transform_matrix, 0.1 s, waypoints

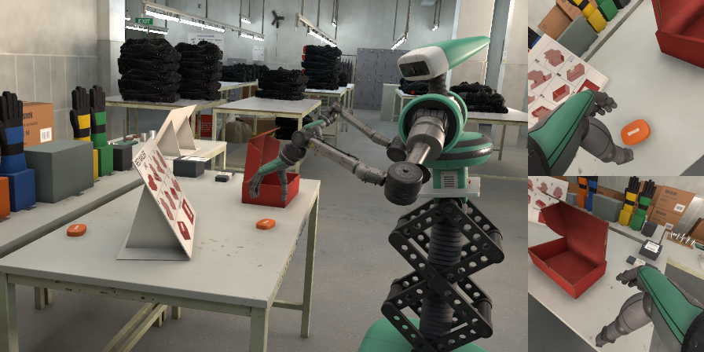R 574 -214 951, -10 41 -91, 91 40 9, 96, tips 15 -12 123, 21 105 125, 4 106 126, -13 107 122, -27 101 104. L 504 402 883, 0 0 -100, -100 1 0, 80, tips 15 0 124, 21 -95 125, 4 -94 125, -12 -95 122, -28 -96 107. Base. Camera -86 1941 1305, 36 -91 -21, -92 -38 5
right matrix: -0.402 0.910 -0.098 0.574 0.816 0.405 0.412 -0.214 0.415 0.086 -0.906 0.951; gripper: 0.096; thumb: 0.015 -0.012 0.123; index: 0.021 0.105 0.125; middle: 0.004 0.106 0.126; ring: -0.013 0.107 0.122; little: -0.027 0.101 0.104
left matrix: -0.010 -1.000 0.005 0.504 -1.000 0.010 0.002 0.402 -0.002 -0.005 -1.000 0.883; gripper: 0.080; thumb: 0.015 0.000 0.124; index: 0.021 -0.095 0.125; middle: 0.004 -0.094 0.125; ring: -0.012 -0.095 0.122; little: -0.028 -0.096 0.107
base: 0.000 0.000 0.000

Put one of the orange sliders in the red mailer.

right index: 0.021 0.105 0.124; little: -0.029 0.104 0.103
left matrix: -0.010 -1.000 0.004 0.509 -1.000 0.010 0.002 0.403 -0.002 -0.004 -1.000 0.849
